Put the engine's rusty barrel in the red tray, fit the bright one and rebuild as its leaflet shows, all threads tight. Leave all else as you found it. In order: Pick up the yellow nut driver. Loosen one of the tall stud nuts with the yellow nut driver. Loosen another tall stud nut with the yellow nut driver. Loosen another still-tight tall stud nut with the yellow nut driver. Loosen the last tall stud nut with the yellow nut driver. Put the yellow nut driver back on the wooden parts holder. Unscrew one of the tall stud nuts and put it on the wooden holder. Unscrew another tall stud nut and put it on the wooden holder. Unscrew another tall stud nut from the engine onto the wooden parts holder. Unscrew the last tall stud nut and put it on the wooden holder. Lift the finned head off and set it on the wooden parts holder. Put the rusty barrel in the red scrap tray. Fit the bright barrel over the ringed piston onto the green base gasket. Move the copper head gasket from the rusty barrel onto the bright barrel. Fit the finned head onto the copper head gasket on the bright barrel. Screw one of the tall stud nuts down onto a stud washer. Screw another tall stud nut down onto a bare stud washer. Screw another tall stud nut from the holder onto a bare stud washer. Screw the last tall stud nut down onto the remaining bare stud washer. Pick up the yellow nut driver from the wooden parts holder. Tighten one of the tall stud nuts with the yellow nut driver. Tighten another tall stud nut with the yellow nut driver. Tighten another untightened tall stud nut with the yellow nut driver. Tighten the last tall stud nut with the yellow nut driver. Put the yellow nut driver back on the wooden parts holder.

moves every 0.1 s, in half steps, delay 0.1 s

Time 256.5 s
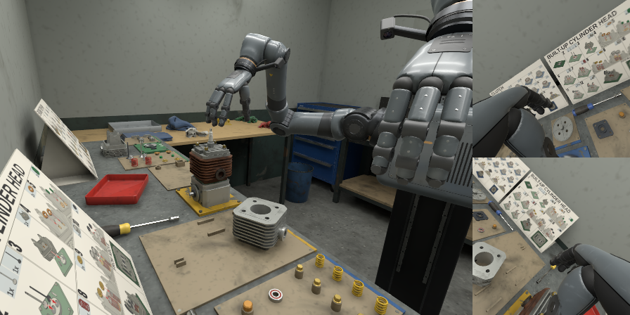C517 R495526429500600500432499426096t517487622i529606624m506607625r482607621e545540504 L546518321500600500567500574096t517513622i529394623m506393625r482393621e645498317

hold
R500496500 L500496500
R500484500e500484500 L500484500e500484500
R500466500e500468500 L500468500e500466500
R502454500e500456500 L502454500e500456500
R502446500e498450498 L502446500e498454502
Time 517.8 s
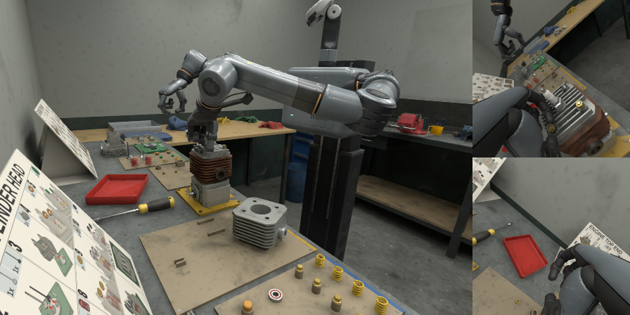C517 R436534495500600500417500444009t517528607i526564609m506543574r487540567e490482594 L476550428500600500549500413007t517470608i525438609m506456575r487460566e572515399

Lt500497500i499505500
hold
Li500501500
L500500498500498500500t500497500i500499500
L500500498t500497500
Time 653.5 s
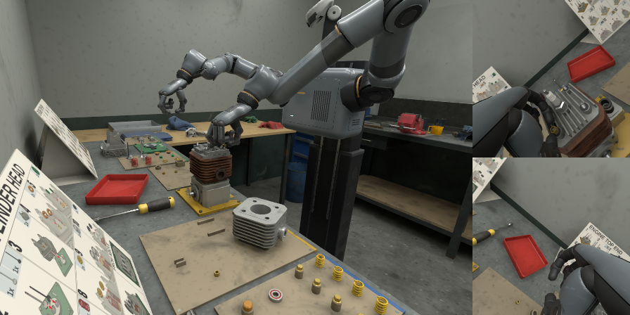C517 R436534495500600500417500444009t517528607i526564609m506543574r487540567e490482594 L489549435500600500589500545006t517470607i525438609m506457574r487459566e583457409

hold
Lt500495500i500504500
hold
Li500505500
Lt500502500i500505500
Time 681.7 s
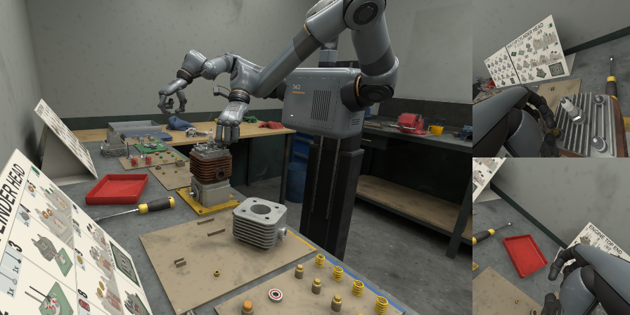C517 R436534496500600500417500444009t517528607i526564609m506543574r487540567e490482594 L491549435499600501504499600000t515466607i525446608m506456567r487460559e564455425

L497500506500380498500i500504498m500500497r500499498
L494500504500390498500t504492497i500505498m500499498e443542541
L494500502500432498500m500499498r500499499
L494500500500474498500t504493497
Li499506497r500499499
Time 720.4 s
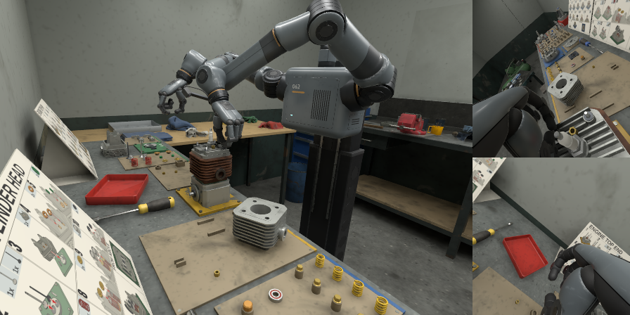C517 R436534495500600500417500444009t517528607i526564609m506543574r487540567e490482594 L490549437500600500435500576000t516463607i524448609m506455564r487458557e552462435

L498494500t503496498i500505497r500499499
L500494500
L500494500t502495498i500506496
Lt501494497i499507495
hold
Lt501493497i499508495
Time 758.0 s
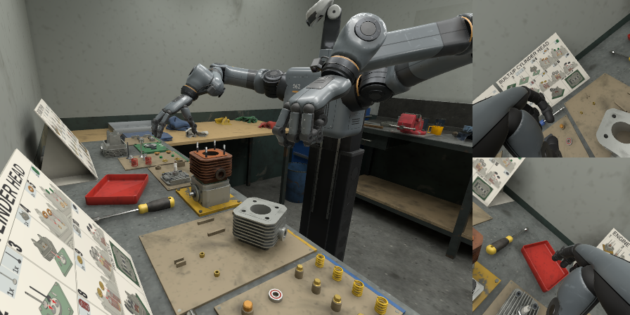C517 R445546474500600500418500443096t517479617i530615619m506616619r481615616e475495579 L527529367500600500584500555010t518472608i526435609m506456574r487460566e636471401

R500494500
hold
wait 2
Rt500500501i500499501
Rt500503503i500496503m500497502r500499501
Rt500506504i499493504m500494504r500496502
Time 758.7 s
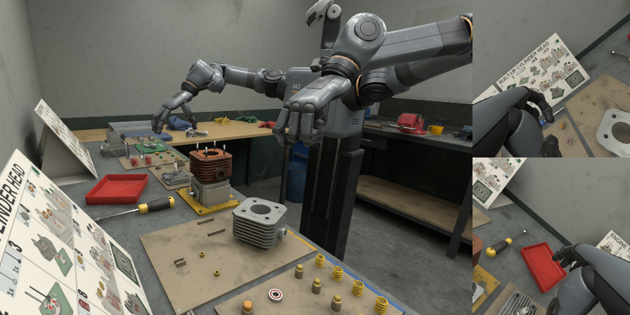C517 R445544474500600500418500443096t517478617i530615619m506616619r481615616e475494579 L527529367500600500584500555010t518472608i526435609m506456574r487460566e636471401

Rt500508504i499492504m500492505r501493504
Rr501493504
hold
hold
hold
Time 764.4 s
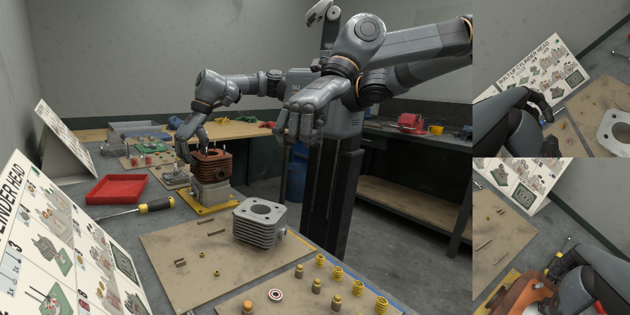C517 R469558432522596514420526446018t516526624i525560624m506563625r486561621e467509530 L527530367500600501584500555010t518472608i526435609m506456574r487460566e636472401

R506500503505500494500t503526491
R506500503t503528491i499486496m500490497
R506498503505500494500t503529490i499484495m500489496
R508498503i499486495m500490496
R508500503t502528491m500490496
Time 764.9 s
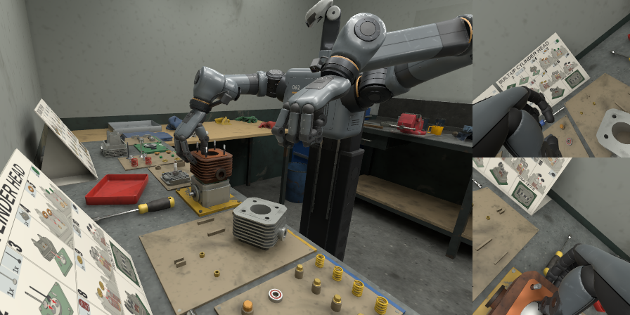C517 R468556433524596515420529447020t517525625i525560624m506562625r486561621e468508530 L527530366500600501584500555010t518472608i526435609m506456574r487460566e636472401

R510502503t502526492i499488496m500492497
R510506503t502525493i499489497
R515522507t501511496i499492498
R517522507t501501500i500494498m500496499r500499500
R500500498500500500500t500485506i501506501m500502501r500502501
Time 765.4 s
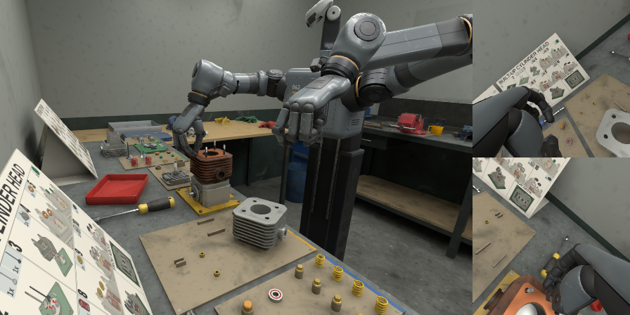C517 R468552432525596515420529448000t517549617i524554623m506559624r486558620e468506529 L527529367500600500584500555010t518472608i526435609m506456574r487460566e636472401

hold
Ri501506502
hold
hold
Rt500498501i500501500m500501500r500501500
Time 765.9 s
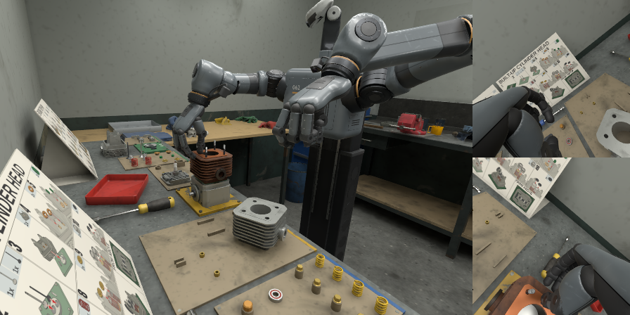C517 R468552432525596515420529448010t517534623i525560625m506560625r486560621e468506529 L527529366500600501584500555010t518472608i526435609m506456574r487460566e636472401

Rt500493501i501506500m500507500r499507500
R500500502t500488500i501512500m500512500r499511500
R500500500t500485500i501515500m500515500r499514500
R500500500r499511500
hold
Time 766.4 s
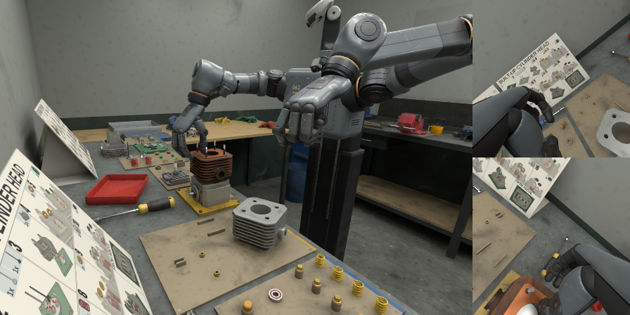C517 R468552432525596515420529448037t517520624i526574625m506574625r485573621e468506529 L527529367500600501584500555010t518472608i526435609m506456574r487460566e636472401

hold
hold
hold
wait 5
R508506505500500504500
R515514511499500506500
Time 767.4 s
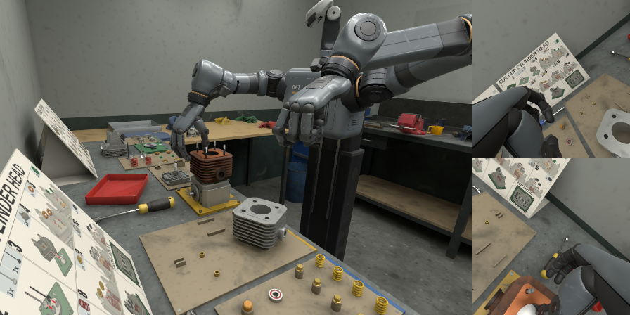C517 R468552432524596515419528448044t516517624i526577625m506577625r485577621e468506529 L527529367500600501584500555010t518472608i526435609m506456574r487460566e636472401

R513526509498500504500
R504532504
R500534500
R500530500
R500518500
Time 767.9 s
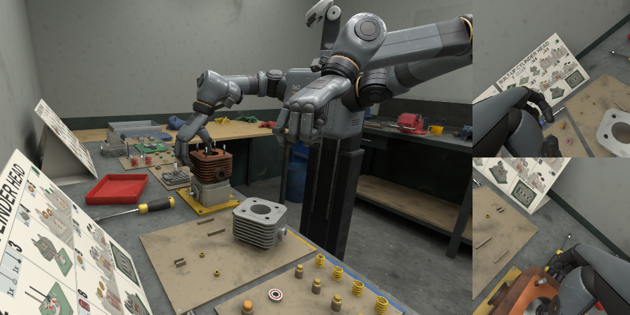C517 R470560433522597514419526448044t516517624i526577625m506577625r485577621e467510531 L527529367500600501584500555010t518472608i526435609m506456574r487460566e636472401

hold
hold
hold
Rt500506500i500497500m500497500r500497500
Rt500511500i499491500m500491500r501491500
Rt500514500i499487500m500488500r501488500
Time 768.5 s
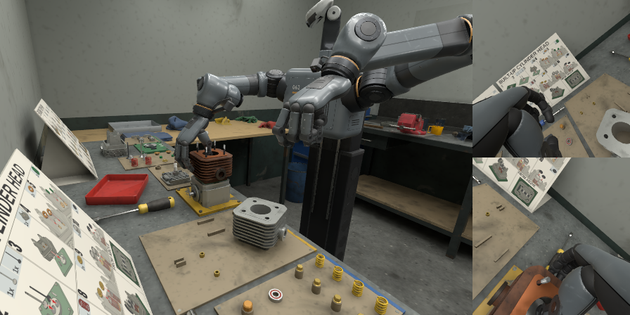C517 R470561433522597514419526448039t517520624i526575625m506575625r485576621e468510531 L527529367500600501584500555010t518472608i526435609m506456574r487460566e636472401

Rt500512500i499487500m500488500r501488500
Rt501509498i500494499m500497499r501494500
Rt503530489i499483494m500491497r501494499
Rt506546477i498474489m500486494
R504506504t507548474i498473489m500485494
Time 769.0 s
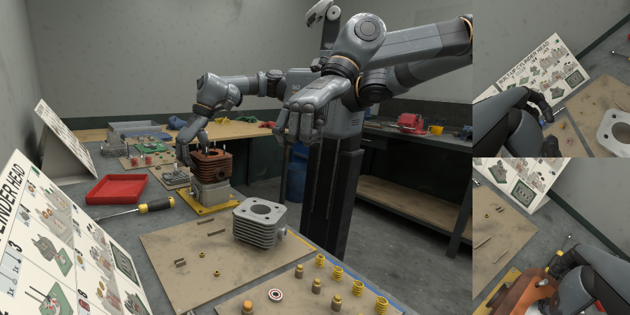C517 R469560433521597513419525447019t517528624i525563624m506565624r486565621e467510531 L527529367500600500584500555010t518472608i526435609m506456574r487460566e636472401

Rm500485494r501492497
hold
Rt507545476i498475489
Rt506542479i498477490m500486495r500494498
Rt505540481i498479491m500487495
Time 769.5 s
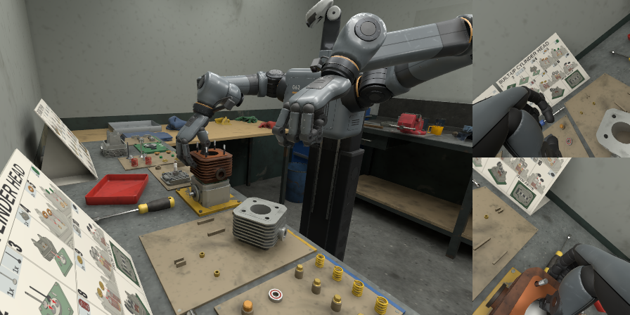C517 R469559433520597513418524447018t517530624i525563624m506565624r486563621e467510531 L527529367500600500584500555010t518472608i526435609m506456574r487460566e636472401

Rt505536484i498481493m500489496r500495498
Rt505534485i499482493r500496499
R502506502505500494500t504533486m500490496
R502504502505500492500t504532487i499483494
R502502502
R502500504503500494500t504534486i499482493m500489496
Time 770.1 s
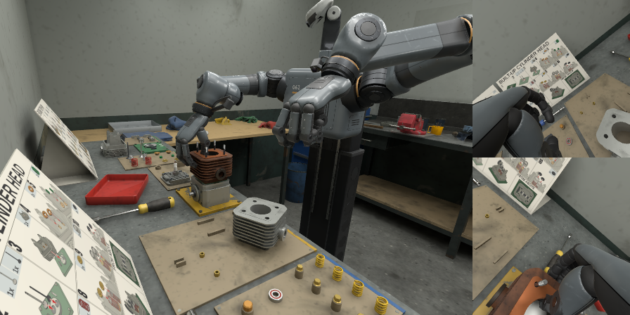C517 R469559433522596514419526447018t517529624i525563624m506565624r486563621e468510531 L527530367500600501584500555010t518472608i526435609m506456574r487460566e636472401

R502496504505500494500
R502494502505500494500t505536485i498481493r500495498
R504490504503500494500
R504490504503500494500
R502488502503500494500t505534485
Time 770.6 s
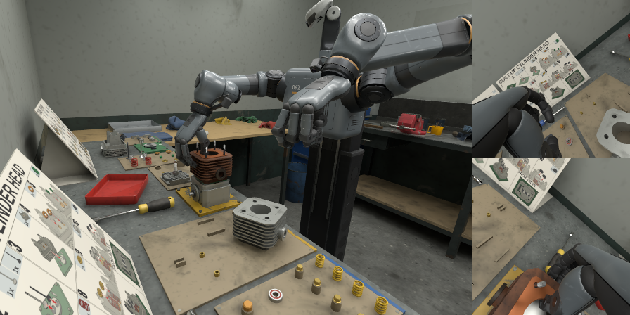C517 R469559433525596516420530448019t517529624i525564625m506566625r486564621e468509530 L527530366500600501584499555010t518472608i526435609m506456574r487460566e636472401

R502484502505500494500
R504482504t504534486r500495499
R504480504
R504480504502502496500
R504480502
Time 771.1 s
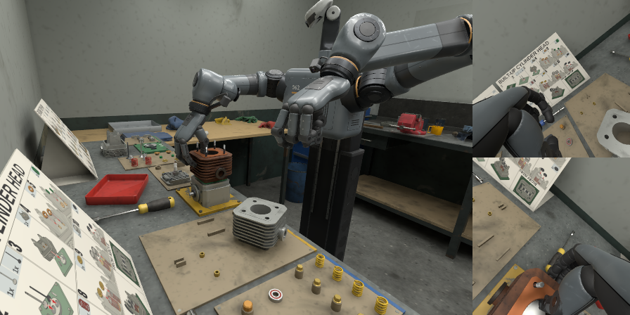C517 R469558433526595518421532448022t517528624i525565625m506567625r486565621e468509529 L527530366500600501584499555010t518472608i526435609m506456574r487460566e636472401

R504480502
hold
hold
hold
R504482502t504537485i498477492
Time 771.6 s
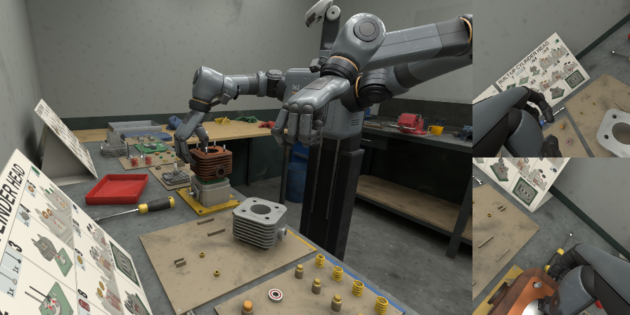C517 R469557433527595517420532448023t517527625i525567625m506567625r486565622e468509529 L527530366500600501584499555010t518472608i526435609m506456574r487460566e636472401

R504478502
R504472502
R504468502
R504464502
R504460502
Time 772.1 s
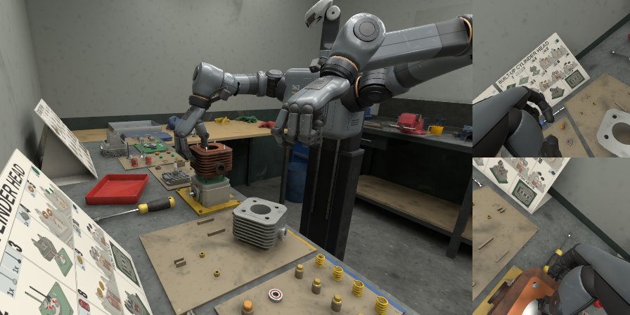C517 R469553433527595517420532449023t517527625i525567625m506567625r486565622e468507529 L527530366500600501584499555010t518472608i526435609m506456574r487460566e636472401

R504454502
R504452502e499476492
R504452502e503474492
R504452502e501478494
R504452502e503478490
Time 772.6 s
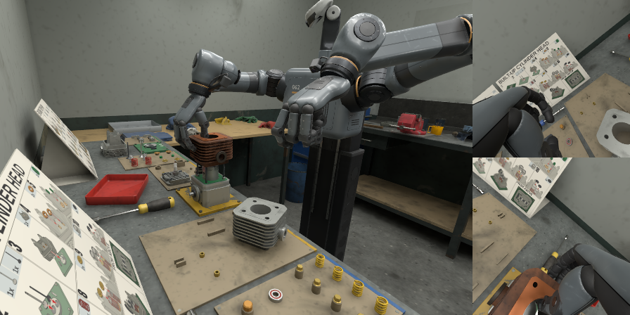C517 R469544433527595518421532448023t517527625i525566625m506567625r486566622e468502528 L527530366500600501584499555010t518472608i526435609m506456574r487460566e636472401

R502452504
R502444502
R502444502
R504448502
R504454502
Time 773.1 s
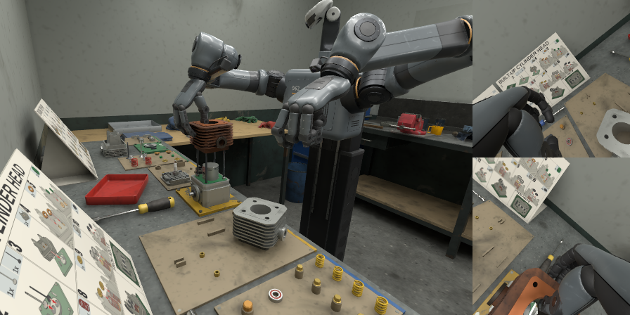C517 R469533433527595518421532448023t517527625i525566625m506567625r486566622e468498527 L527530366500600501584499555010t518472608i526435609m506456574r487460566e636472401

R502456502
R502462502
R502472502
R502480502
R500486500
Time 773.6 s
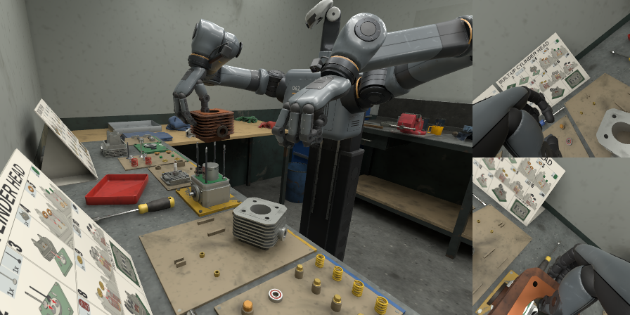C517 R470527433527594518421533449023t517527625i525566625m506567625r486565622e469496526 L527530366500600501584500555010t518472608i526435609m506456574r487460566e636472401

R500490500502500498500
hold
hold
R484492505500502498500
R463492511500506498500
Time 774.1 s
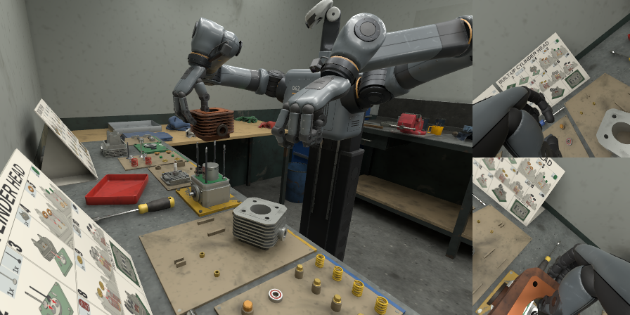C517 R468527433528595518420533449023t517527625i525566625m506567625r486565622e469495527 L527530366500600501584500555010t518472608i526435609m506456574r487460566e636472401

R437492517500510500500
R417494521500514500500
R406494524500516500500
R402494524500514500500e499492512
R402492524498516502500
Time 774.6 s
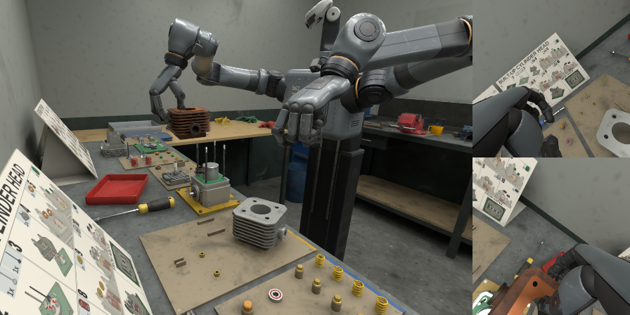C517 R446527439528595514414531459023t517527625i525566625m506567625r486565622e468495530 L527530366500600501584500555010t518472608i526435609m506456574r487460566e636472401

R402490524498516502500
R402492524500516502500
R402492522498516502500
R404492522498516502500
R402492524498516504500
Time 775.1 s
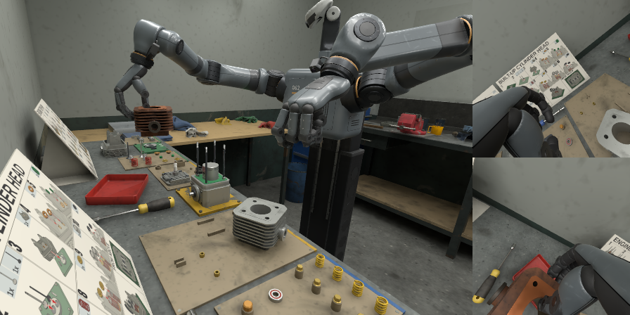C517 R418527445527596508408528472023t517527625i525566625m506567625r486565622e468495528 L527530366500600500584500555010t518472608i526435609m506456574r487460566e636472401

R404496524498516504500
R407506522498516502500
R423530518498512502500
R441552513498510502500
R463574509e506528479 Le500500500
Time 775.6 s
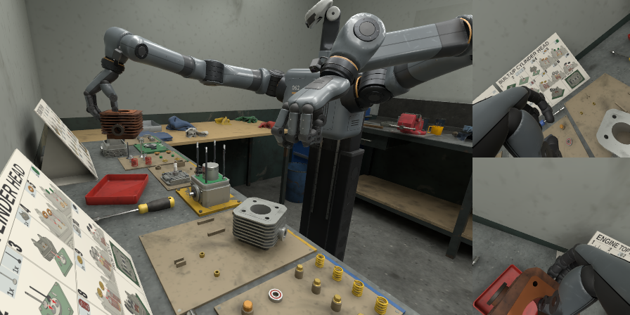C517 R395535450525597503405525484023t517527625i525566625m506567625r486565622e473497515 L527530366500600500584500555010t518472608i526435609m506456574r487460566e636472401

R484582503500502502500t504536485i498477491m500488496e498538504
R498586502500502500500e493538509
R504586500
R504580500
R504570500
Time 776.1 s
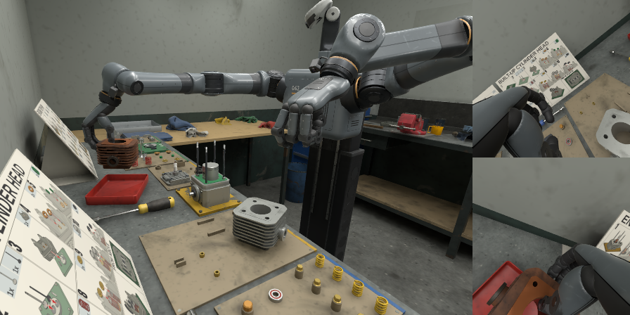C517 R392558451524597502404524485023t517527625i525566625m506566625r486565622e472505515 L527530367500600500584499555010t518472608i526435609m506456574r487460566e636473401

R506552501
R504530504
R504508502
hold
hold
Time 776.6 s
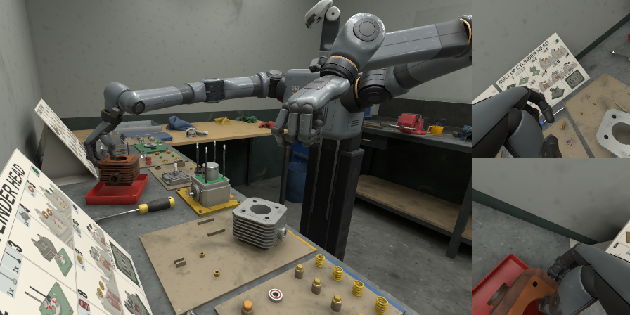C517 R392570451524597502404524485023t517527625i525566625m506566625r486565622e473512514 L527530367500600501584499555010t518472608i526435609m506456574r487460566e636472401

hold
R504492504
hold
R504494504
R504496502500500496500
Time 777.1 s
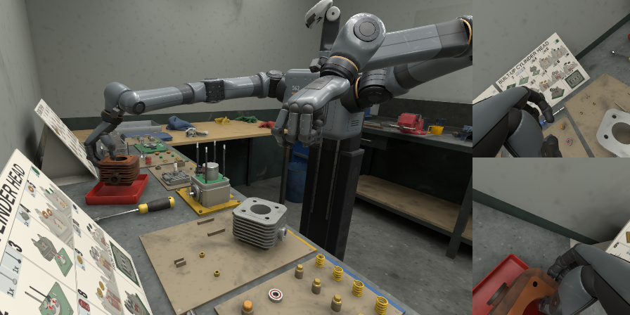C517 R392570451523597502404524485023t517527625i525566625m506566625r486565622e473512514 L527530366500600501584499555010t518472608i526435609m506456574r487460566e636472401

R504500502
R504500502
R506500503
R504500504
R504500504
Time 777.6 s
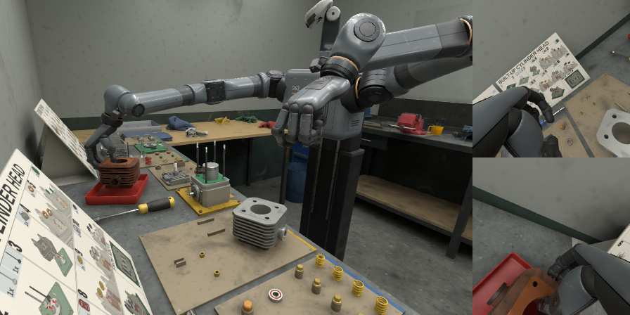C517 R392573451524597502404524485023t517527625i525566625m506566625r486565622e474513513 L527530366500600501584499555010t518472608i526435609m506456574r487460566e636472401

R504500502
R504500502
R504500502
R504500502
R504500504
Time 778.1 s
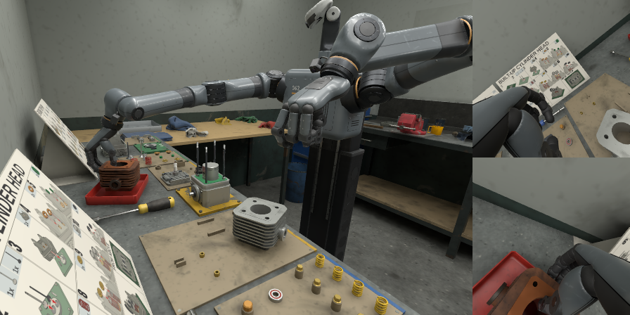C517 R392575451524597502404524485023t517527625i525566625m506566625r486565622e475515511 L527530366500600501584499555010t518472608i526435609m506456574r487460566e636472401

R506498501
R504500504
R504500504
R504500504
R506500501
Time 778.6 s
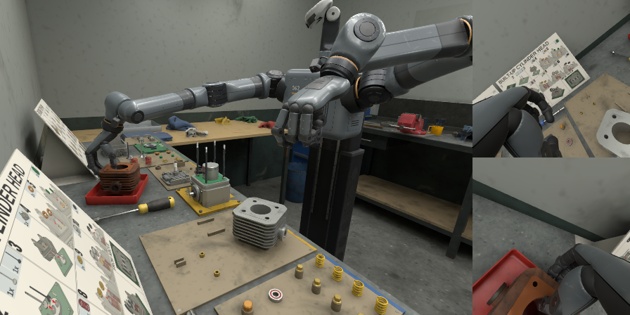C517 R392578451524597502404524485023t517527625i525566625m506566625r486565622e476516510 L527530366500600501584499555010t518472608i526435609m506456574r487460566e636472401

R506500501
R504500504t503536486i498477491m500488495r501495499
R504502504
R504504502
R504508502
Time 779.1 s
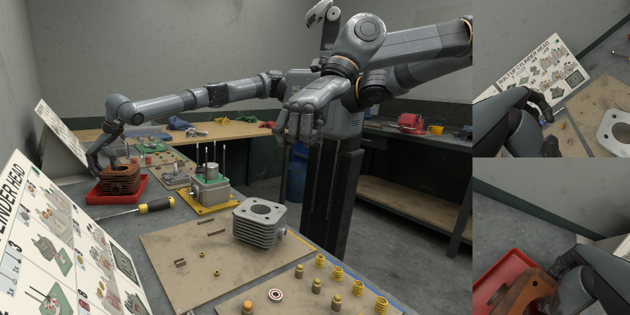C517 R392579451524597502404524485023t517527625i525566625m506566625r486565622e477516507 L527530366500600501584500555010t518472608i526435609m506456574r487460566e636472401

R502494502e491500517
Re484504527 Le500500500
Re495502512
Re500500504
Re500498506
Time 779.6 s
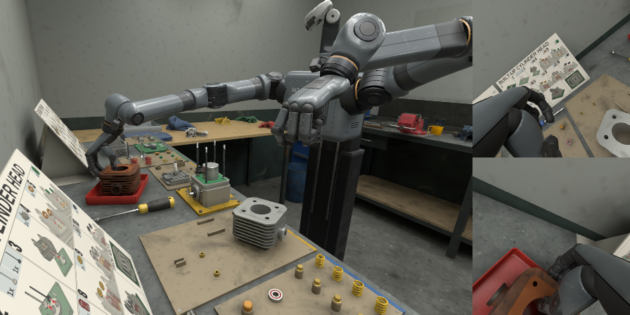C517 R392579451525597502404525485023t517527625i525566625m506566625r486565622e476517509 L527530367500600501584500555010t518472608i526435609m506456574r487460566e636473402

R502494502e502496504
R500492500
Rt503537485i498476491
R502492502500500498500e493498515
Re486502523 Le500500500
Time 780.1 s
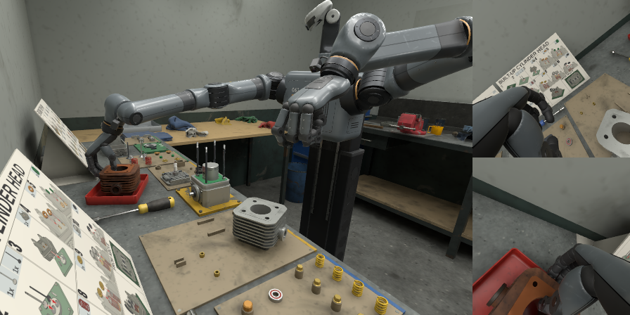C517 R392579450525597502404525485023t517527625i525566625m506566625r486565622e476516508 L527530366500600501584499555010t518472608i526435609m506456574r487460566e636474402

R502492504e495500510
Re502498502 Le500492496
Re502498500 Le501494494
Re502498500 Le501492492
Re502498502 Le501496492
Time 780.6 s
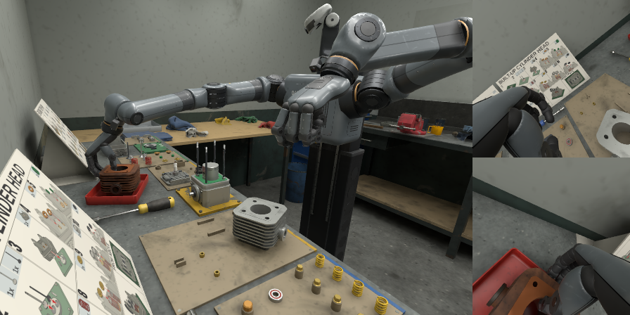C517 R392579451525597502404525485023t517527625i525566625m506566625r486565622e476517509 L527529366500600501584500555010t518472608i526435609m506456574r487460566e636474403

Re502496502 Le503496492
R504498504500500500500t501520495i499487496m500494498r500497499e502496500 Le503496492
Rt500499500i500499500m500499500r500499500e504496500
Ri500501500m500501500r500501500
Rt500499500i500502500m500502500r500502500
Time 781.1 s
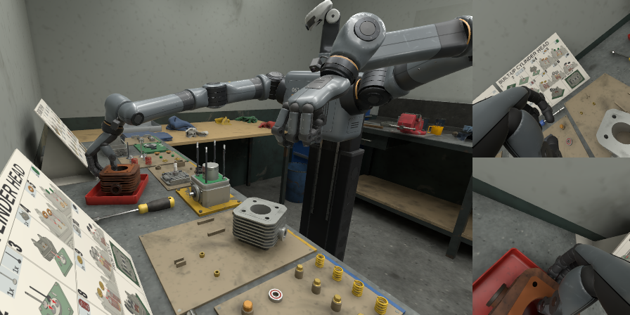C517 R392579451524597502404524485026t517524625i525567625m506567625r486566622e476516509 L527530366500600501584499555010t518472608i526435609m506456574r487460566e636473402

Rt500499500i500502500m500502500r500503500
R502500500t500498499i500502499m500502499r500503500
Rt500493499i501507499m500508499r499508499
Rt500491499i501510499m500510499r499510499
Rt500494499i501507500m500507500r499507499
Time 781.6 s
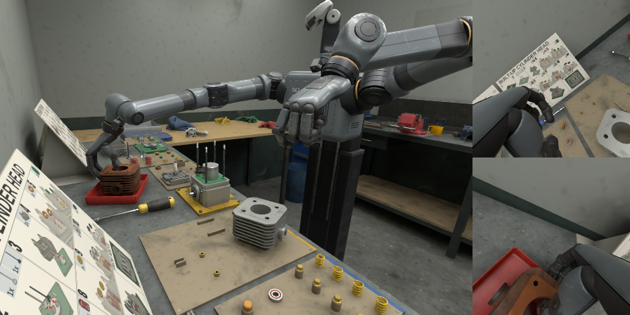C517 R392578451525597503404525485040t517518624i526575624m506576624r485574621e476516508 L527530367500600501584500555010t518472608i526435609m506456574r487460566e636473402

Ri500502500m500501500
Rm500499500
Rt500501500
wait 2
Lt500500501i500499502m500500501
Lt499506508i501491510m500499512r500501505
Lt499521515i502475516m500490532r500499524
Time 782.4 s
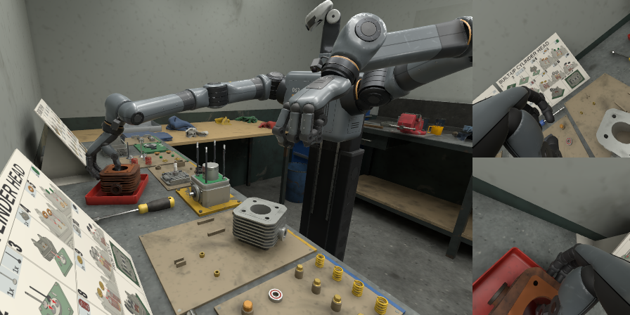C517 R392579451525597503404525485044t517517623i526577624m506577624r485577621e476516508 L527529367500600500584500555011t518473608i526434611m506456575r487460567e636473402

Lt499534513i503467511m500462545r499473549
Lt500532506i503472503m500441536r496446548
Li501486499m500456517r495437527
Lt501509498i501494498m500475501r497463506
Lm500489499r498483498
